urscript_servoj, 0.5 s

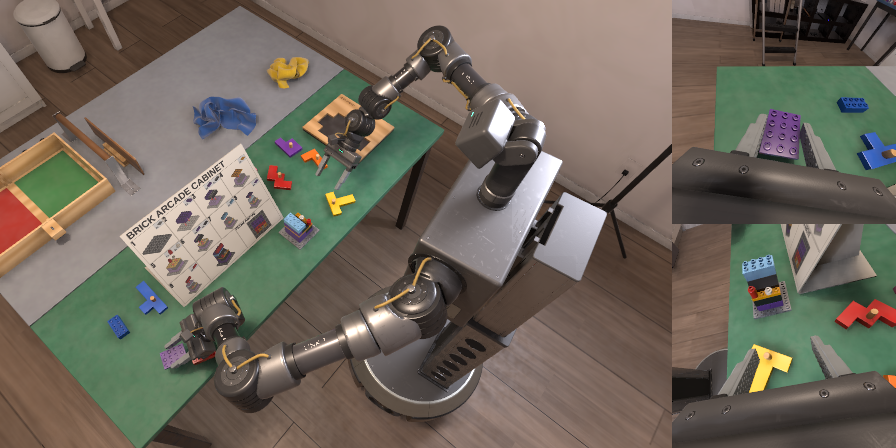R joints 89 38 -124 103 -14 8 -109, 522 -107 95, 9 70 -70, 99 -13 0, 72. L joints 65 55 -91 87 -66 -70 -2, 560 592 64, 42 73 -54, 86 -50 0, 47. Torso joints 715. Base. Camera 67 609 1297, 25 -43 -87, -84 -55 3
servoj([1.5594, 0.6550, -2.1615, 1.7942, -0.2425, 0.1405, -1.9089]) # right
rq_move(87) # right
servoj([1.1314, 0.9649, -1.5901, 1.5246, -1.1447, -1.2281, -0.0322]) # left
rq_move(146) # left
set_torso([0.715])
set_base([0.000, 0.000, 0.0000])

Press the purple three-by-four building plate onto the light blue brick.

servoj([1.5608, 0.6553, -2.1614, 1.7947, -0.2435, 0.1405, -1.9080]) # right
servoj([1.3205, 1.0942, -1.9309, 1.9367, -0.7171, -1.2833, -0.3904]) # left
rq_move(169) # left
